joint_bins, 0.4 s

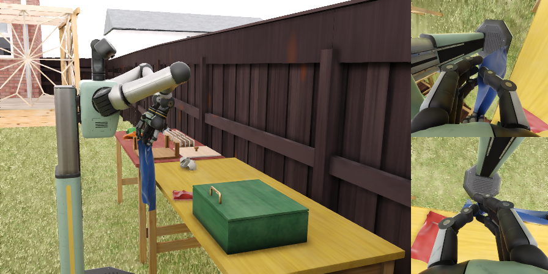R joints 116 26 -107 129 -64 41 90, 280 -78 245, -45 0 -89, -23 96 12, 0, tips 0 -10 144, 23 -2 145, 0 7 149, -23 -2 145. L joints 117 30 -108 131 -66 41 13, 277 103 245, -46 0 -89, 89 1 -46, 0, tips 0 7 146, 23 -3 146, 0 -10 149, -23 1 146. Torso joints 777. Base. Camera -101 -2019 634, 33 93 -18, 94 -34 1

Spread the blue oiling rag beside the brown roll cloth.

102 119 107 118 135 93 118 0 128 128 128 128 128 128 128 128 128 128 128 128 102 119 107 117 136 93 116 0 128 128 128 128 128 128 128 128 128 128 128 128 129 128 128 128
